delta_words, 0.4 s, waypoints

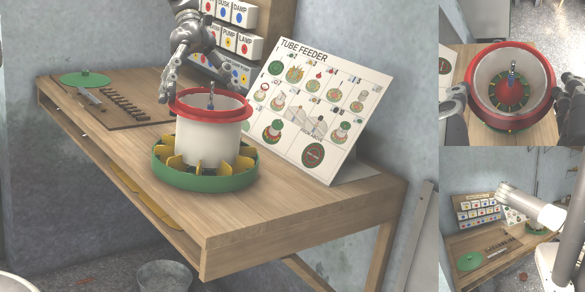R 1 402 1261, 28 73 -63, -90 -2 -43, 147, tips 0 -87 177, 30 95 176, 0 83 179, -30 95 176. Camera 1433, 4 40 92, 100 -10 0

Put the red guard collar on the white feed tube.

R down 45 close 15t500516504i500500500m500476504r500500500
